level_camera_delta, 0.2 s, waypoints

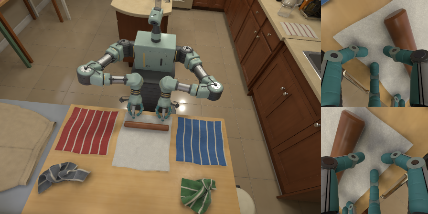R -103 969 610, -4 86 -51, 7 51 86, 33, tips 0 -28 144, 20 11 143, -19 11 143. L 85 967 594, -4 86 -52, -7 -52 -85, 30, tips 0 26 143, 19 -11 142, -19 -11 142. Base. Camera 1848, 6 82 58, 100 -7 0

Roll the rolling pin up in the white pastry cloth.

R503501501500500500476t500505499i496498499m504498499 L498500502500500500478t500497500i498502499m503502499 B500500500
